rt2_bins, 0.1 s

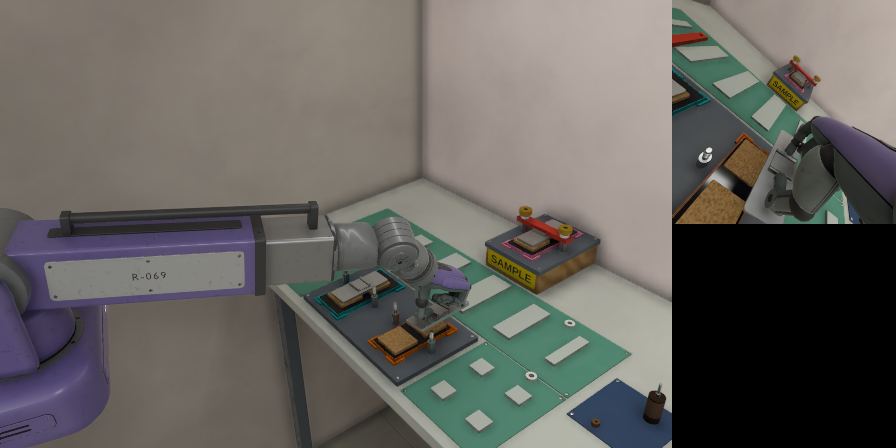R 708 -28 73, 0 0 -100, 97 25 0, 10, tips 17 26 104, 18 68 105, 7 33 70, -8 29 64, -17 31 56. Base. Camera 287 -789 766, 26 83 -50, 94 -34 -7

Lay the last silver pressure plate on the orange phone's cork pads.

0 120 132 120 128 128 126 255 128 128 128 128 128 128 128 128 128 128 128 128 128 128 128 128 128 128
